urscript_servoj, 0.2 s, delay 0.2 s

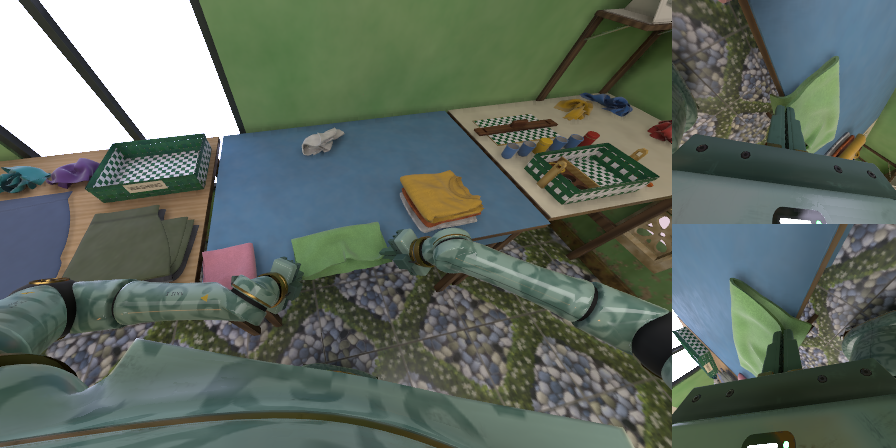R joints 50 41 -78 105 60 -50 -68, 454 -82 807, 32 51 -80, -45 -66 -60, 2. L joints 31 48 -79 130 23 -85 4, 352 146 807, 58 -16 -80, 77 -22 60, 2. Torso joints 344. Base. Head 9 54. Camera 136 11 1370, 58 9 -81, 15 -99 0
servoj([0.8671, 0.7234, -1.3580, 1.8247, 1.0427, -0.8680, -1.1833]) # right
rq_move(249) # right
servoj([0.5426, 0.8458, -1.3766, 2.2631, 0.3963, -1.4756, 0.0739]) # left
rq_move(251) # left
set_torso([0.344])
set_base([0.000, 0.000, 0.0000])
set_head([0.1514, 0.9493])

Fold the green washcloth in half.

servoj([0.8664, 0.7304, -1.3588, 1.8280, 1.0451, -0.8644, -1.1888]) # right
rq_move(255) # right
servoj([0.5396, 0.8484, -1.3780, 2.2635, 0.3919, -1.4718, 0.0738]) # left
rq_move(255) # left
set_base([0.000, 0.000, -0.0001])
